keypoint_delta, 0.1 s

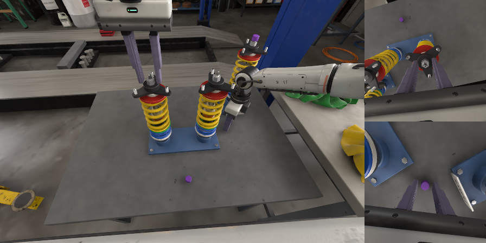R 212 548 407, 0 100 0, 56 0 83, 38. L -85 231 327, 0 100 0, -100 0 2, 36. Base. Head -3 52. Camera 1284, 0 79 61, 100 0 0

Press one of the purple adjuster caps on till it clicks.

R500500500 L500499500505501476496501524 B500500500
